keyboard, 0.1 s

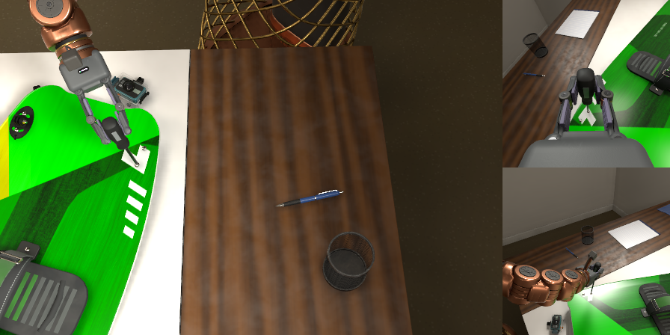R -243 864 516, 41 50 -76, -90 9 -43, 26. Camera 1082, -1 89 46, 100 1 0

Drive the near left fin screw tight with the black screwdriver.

> a2 f1 s1 x25
